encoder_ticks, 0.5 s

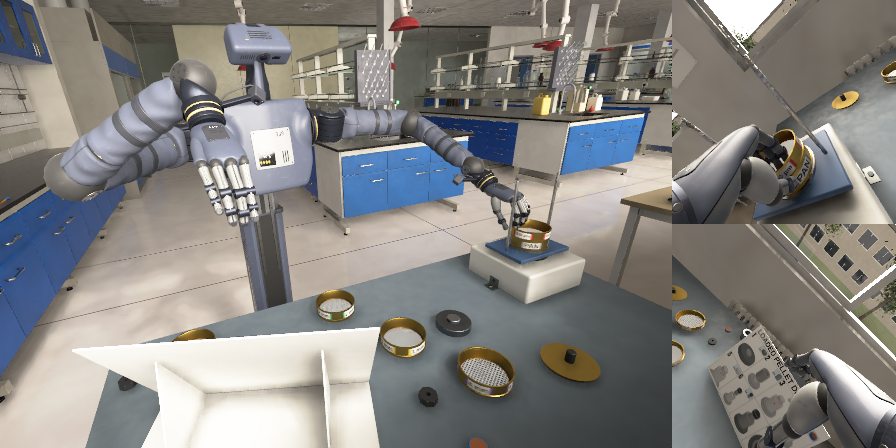R joints 82 50 -55 109 -116 97 -132, 556 -234 402, 0 0 -100, 100 0 0, 96, tips 15 -12 123, 21 106 124, 4 106 125, -13 107 122, -28 104 102. L joints 70 84 -96 85 88 -8 3, 565 554 164, 34 0 -94, -94 0 -34, 17, tips 15 -31 125, 21 -64 125, 4 -60 124, -13 -60 121, -28 -68 109. Torso joints 723. Base. Camera 1094 -362 574, -80 47 -38, 52 85 -5
2984,2620,1424,3286,728,3146,551,96,15,-12,123,21,106,124,4,106,125,-13,107,122,-28,104,102,2849,3005,959,3010,3053,1960,2077,17,15,-31,125,21,-64,125,4,-60,124,-13,-60,121,-28,-68,109,723,0,0,2048

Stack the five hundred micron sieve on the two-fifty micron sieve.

2984,2621,1424,3288,728,3146,551,96,15,-12,123,21,106,124,4,106,125,-13,107,122,-28,104,102,2867,3023,979,3030,3041,1923,2087,24,15,-27,125,21,-67,125,4,-67,125,-13,-67,121,-28,-68,109,723,0,0,2048
